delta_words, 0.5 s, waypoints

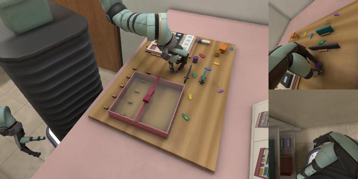R -427 704 311, 88 47 -3, -44 80 -41, 81, tips 13 -10 103, 18 89 104, 3 90 105. L 150 427 492, -3 100 -1, -94 -3 -33, 9, tips 12 -24 104, 13 -54 105, 5 -37 63. Base. Camera 1255, -2 74 67, 100 2 0

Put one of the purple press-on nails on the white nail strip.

R right 0t500500500i500500500m500500500 L down 2 tipaway 0 close 7t500494500i500504500m500500500 B500500500
